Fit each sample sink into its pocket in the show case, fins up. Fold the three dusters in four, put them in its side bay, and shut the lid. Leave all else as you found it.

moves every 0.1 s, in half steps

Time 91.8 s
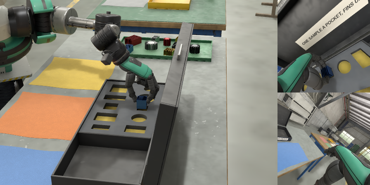C526 R338603540517591461535458416096t515488623i521606624m504606625r487607622l472604602e246601606 L501660557501600500400501507025t516469624i523430625m507429624r490457556l478458550e471629643

L500506500
L500506500
L500506500
L498506501
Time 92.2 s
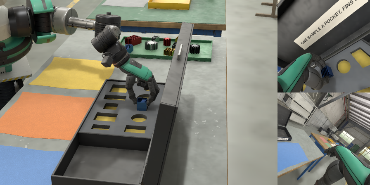C526 R338603540517591461535458416096t515488623i521606624m504606625r487607622l472604602e246601606 L501661557501600500400501507025t516469624i523430625m507429624r490457556l478458550e471630643

L498506501
L500508500
L500500500
hold
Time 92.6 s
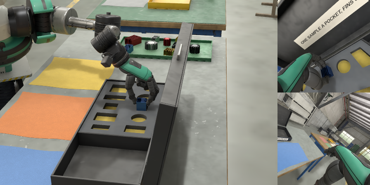C526 R338603540517591461535458416096t515488623i521606624m504606625r487607622l472604602e246601606 L500661557501600500400501507025t516469624i523430625m507429624r490457556l478458550e471630643

hold
hold
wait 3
L501498502502504499500
L501496502502506499500
